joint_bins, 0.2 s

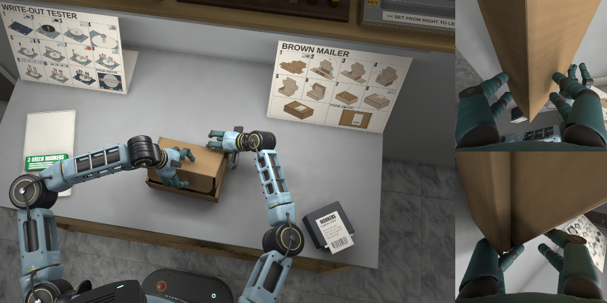R joints 70 24 -66 52 -73 66 103, 638 -63 881, 13 72 -68, -9 70 71, 23, tips 19 -20 131, 19 19 131, -19 20 130, -19 -20 131. L joints 96 31 -86 96 -81 73 60, 495 3 979, 11 -38 -92, 99 -6 14, 66, tips 19 40 131, 19 -42 130, -19 -39 131, -19 39 131. Torso joints 631. Base. Camera 169 -214 2165, 33 7 -94, 17 -98 -2

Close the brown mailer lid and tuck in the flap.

128 128 128 128 128 128 128 60 128 128 128 128 129 128 128 128 128 128 128 128 124 128 125 128 125 125 128 116 128 128 128 128 128 128 128 128 128 128 128 128 128 128 128 128
